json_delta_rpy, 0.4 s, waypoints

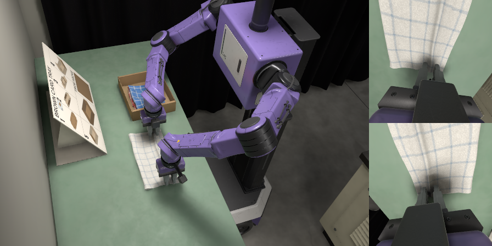R 438 14 15, 0 0 -100, 100 -2 0, 18. L 441 253 15, -1 0 -100, -100 2 1, 18. Base. Camera 699 940 1185, -26 -60 -75, -94 32 7

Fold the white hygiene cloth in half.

{"right": {"position": {"x": -8.4, "y": -0.1, "z": -1.0}, "rotation": {"roll": 0.0, "pitch": 0.1, "yaw": 0.0}, "grip": 0.29}, "left": {"position": {"x": -8.4, "y": 0.5, "z": -1.1}, "grip": 0.29}}
